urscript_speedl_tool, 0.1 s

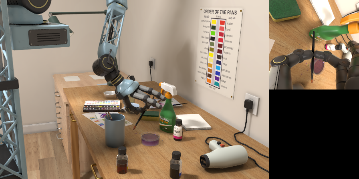R 53 463 1274, 67 75 0, 64 -57 -51, 0, tips 0 -15 158, 30 102 172, 0 8 160, -30 103 172. Base. Camera 566, 0 27 96, 100 -1 0

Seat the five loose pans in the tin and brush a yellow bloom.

speedl(in_tool([-0.128, 0.037, 0.065, 0.05, -0.10, -0.87]), a=5)
rq_move(255)
set_thumb([0.000, 0.000, 0.000])
set_index([0.000, 0.000, 0.000])
set_middle([0.000, 0.000, 0.000])
set_ring([0.000, 0.000, 0.000])
set_base([0.000, 0.000, 0.00])
